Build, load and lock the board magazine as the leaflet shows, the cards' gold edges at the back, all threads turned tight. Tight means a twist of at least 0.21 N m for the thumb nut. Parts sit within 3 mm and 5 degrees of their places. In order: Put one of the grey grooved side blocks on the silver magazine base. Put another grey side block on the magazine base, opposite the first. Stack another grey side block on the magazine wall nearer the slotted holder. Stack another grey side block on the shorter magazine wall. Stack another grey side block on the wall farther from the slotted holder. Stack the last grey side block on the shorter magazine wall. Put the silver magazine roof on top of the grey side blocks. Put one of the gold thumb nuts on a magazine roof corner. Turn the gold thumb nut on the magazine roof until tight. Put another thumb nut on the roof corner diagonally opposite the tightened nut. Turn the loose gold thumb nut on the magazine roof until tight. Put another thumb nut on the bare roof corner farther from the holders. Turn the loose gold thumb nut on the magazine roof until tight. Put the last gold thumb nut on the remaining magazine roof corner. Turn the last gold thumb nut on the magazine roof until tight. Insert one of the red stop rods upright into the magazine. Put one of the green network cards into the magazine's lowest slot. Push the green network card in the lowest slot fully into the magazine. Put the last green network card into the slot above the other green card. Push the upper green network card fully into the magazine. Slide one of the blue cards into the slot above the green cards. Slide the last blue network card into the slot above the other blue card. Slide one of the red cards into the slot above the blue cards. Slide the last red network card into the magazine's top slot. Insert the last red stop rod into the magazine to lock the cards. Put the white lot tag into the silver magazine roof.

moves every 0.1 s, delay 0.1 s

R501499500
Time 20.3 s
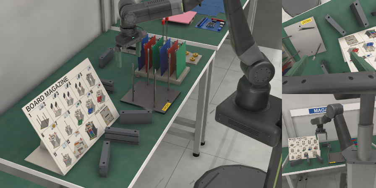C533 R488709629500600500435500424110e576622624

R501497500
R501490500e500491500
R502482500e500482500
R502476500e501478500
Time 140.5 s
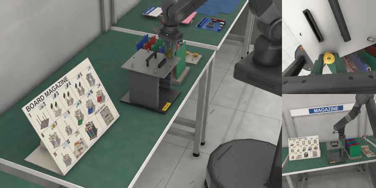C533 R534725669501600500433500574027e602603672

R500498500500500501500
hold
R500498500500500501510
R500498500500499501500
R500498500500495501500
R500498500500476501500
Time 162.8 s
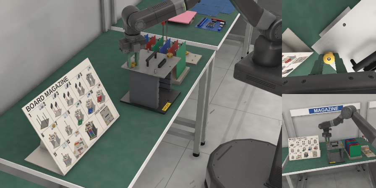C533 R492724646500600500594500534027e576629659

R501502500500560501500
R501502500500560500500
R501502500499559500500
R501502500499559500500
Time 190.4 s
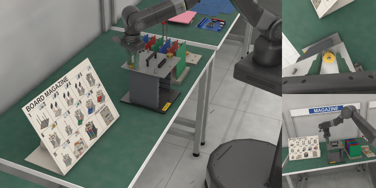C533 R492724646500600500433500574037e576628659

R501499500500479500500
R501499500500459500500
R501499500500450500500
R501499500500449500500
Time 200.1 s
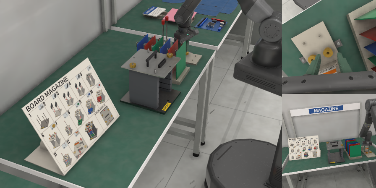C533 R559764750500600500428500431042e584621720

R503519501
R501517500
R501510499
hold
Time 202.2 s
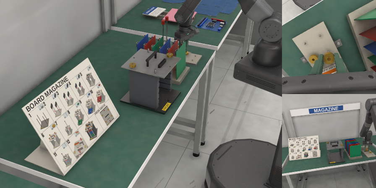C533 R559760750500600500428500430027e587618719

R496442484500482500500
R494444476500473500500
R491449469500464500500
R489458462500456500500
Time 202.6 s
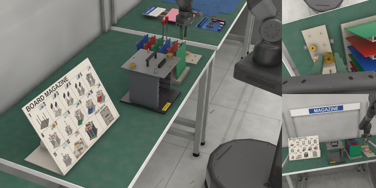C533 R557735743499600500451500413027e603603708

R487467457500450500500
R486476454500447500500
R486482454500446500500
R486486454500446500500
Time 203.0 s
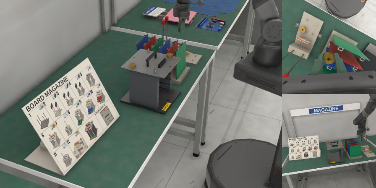C533 R552720724499600500523501403027e612597696

R486489453500446500500
R486491452500446500500
R485491451499446500500
R485493450499446500500
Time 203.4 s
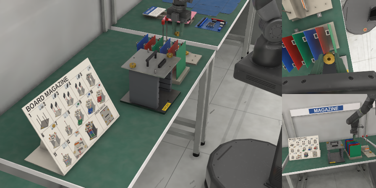C533 R545715703500600501587501451027e614596688

R485495449500446500500
R484496448500446500500
R484497447499446500500
R484500447499446500500
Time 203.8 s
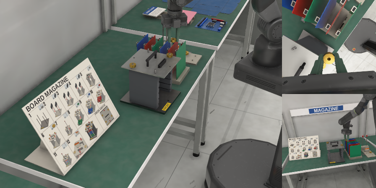C533 R538713680500600501595500532027e611597679

R483501446500446501500
R483502445500446501500
R483503446499447500500
R483504452499452500500
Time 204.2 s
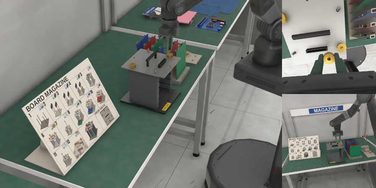C533 R530713656499600501540499592027e606602668

R485505459499459500500
R489507470500471500500
R492507481500482501500
R496504492499491501500
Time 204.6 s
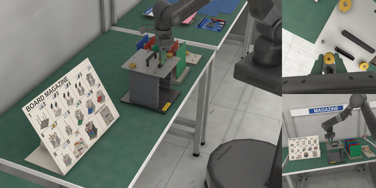C533 R523716637500600501479499598027e599608659

R499500499
hold
hold
hold
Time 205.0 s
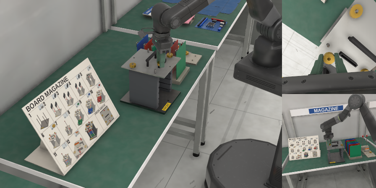C533 R522717635499600500472500596027e598609657

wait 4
R495501499
R489503498
R488503497
R490502497500500500500
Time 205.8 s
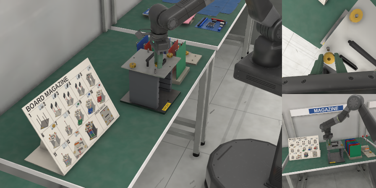C533 R519718634499600500472500596027e596611657

R495504498
R499506500
R500506500
R501506501
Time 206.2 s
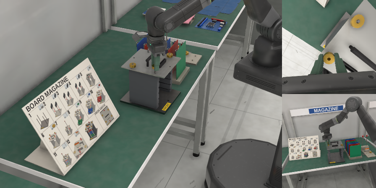C533 R516720633500600500472500596027e593614655

hold
hold
hold
R501503500
R501506500
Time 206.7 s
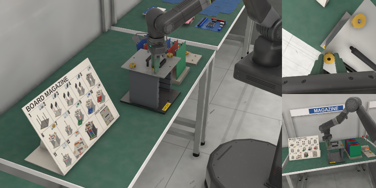C533 R516722633499600500472500596027e593614655

R501506500
R501504501500504500500
R501503501500525500500
R501503501500547500500
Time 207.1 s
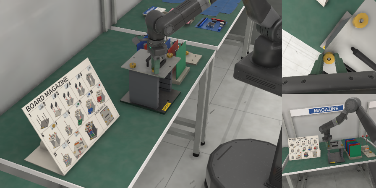C533 R516724633500600500474500597027e592615655

R501503501500557500500
R501503501500560500500
R501503501500560500500
R501503501500559500500
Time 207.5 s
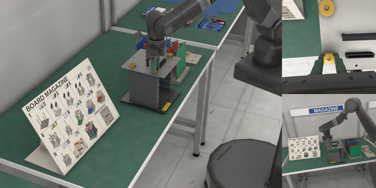C533 R516724633500600500551500586027e592615655

R501503501499559500500
R501503501499560500500
R501503501500560500500
R501503501500559500500
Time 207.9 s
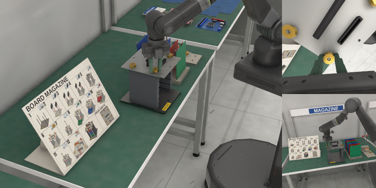C533 R516724633500600500599500514027e592615655

R501503501500559500500
R501503501500560500500
R501503501500560500500
R501503501499560500500
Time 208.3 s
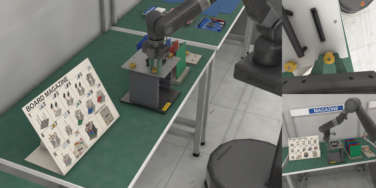C533 R516724633500600500573500431027e591615655

R501503501499560501500
R501503501500559500500
R501503501500559500500
R501503501499560500500
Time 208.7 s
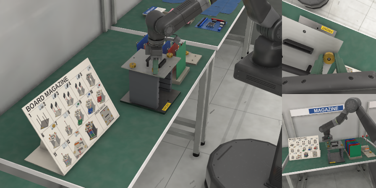C533 R516724633499600500491500400027e592615655

R501503501499560500500
R501503501500559500500
R501502501499559500500
R501502501499556500500
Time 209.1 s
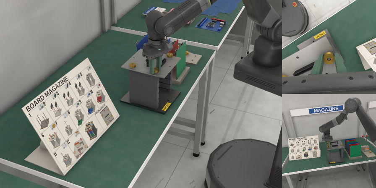C533 R516724633499600500417500445027e592615654

R501502501500535500500
R501502501500512500500
hold
hold
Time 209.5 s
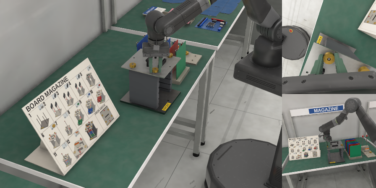C533 R516724633500600500400500495027e592615655

R501501501500500500510
R501500501500496500500
R501500501500477500500
R501500501500456500500
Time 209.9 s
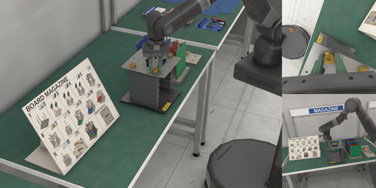C533 R516724633500600500401500487027e592615655

R501500501500446500500
R501499501500444500500
R501499501500444500500
R501499500500444500500
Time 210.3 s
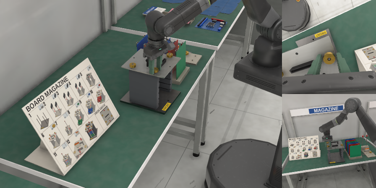C533 R516724633500600500441500419037e592615655

R501499500500444500500
R501499500500444500500
R501499501500444500500
R501499501500444500500
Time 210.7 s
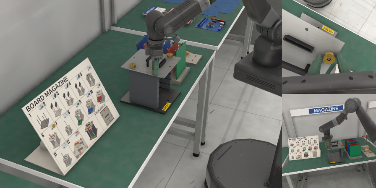C533 R516724633500600500522500403037e592615655

R501499501501444501500
R501500500501444501500
R501500500500444500500
R500499501500444500500
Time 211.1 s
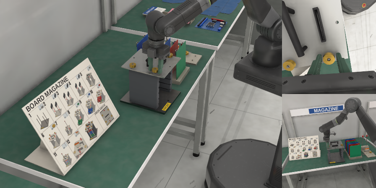C533 R516724633499600500588501453037e592615655

R501499501500445500500
R501499500500445500500
R501499500500444500500
R501500501501444500500
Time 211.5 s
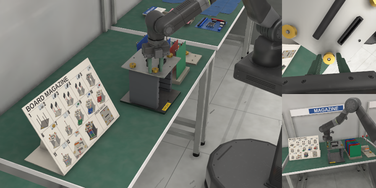C533 R516724633500600500593500536037e592615655

R501500501501444500500
R501499500500444500500
R501499500500444500500
R501499501500448500486
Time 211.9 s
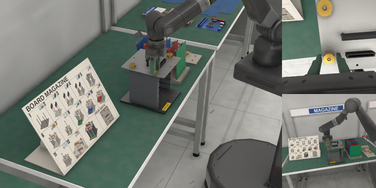C533 R516724633500600500534500594037e591615654

R501499501500468500500
R501499501500493500500
R501500501499523500500
R501500500499547501500
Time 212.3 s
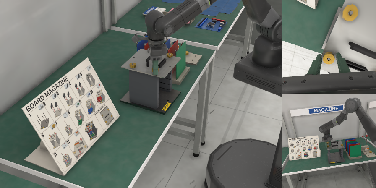C533 R516724633500600500503500600031e591615655

R501499501500557500500
R501499501500559500500
R501499501500559500494
R501499501500559500500
